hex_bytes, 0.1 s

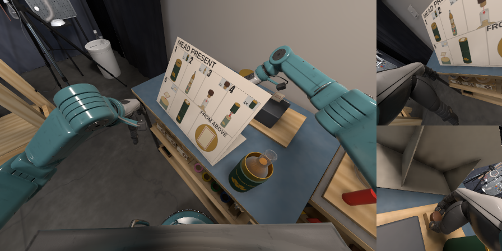R 228 452 467, 0 100 0, -99 0 14, 27, tips 15 26 125, 21 68 126, 4 69 125. L -166 375 267, 0 100 0, 2 0 -100, 96, tips 15 12 123, 21 -106 124, 4 -106 125. Base. Camera 499, 0 81 58, 100 0 0

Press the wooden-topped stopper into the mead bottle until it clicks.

800801806800800800E4E8007D37F580182D7F68007E8800800800800800800800000800800800800800800800800800800800800
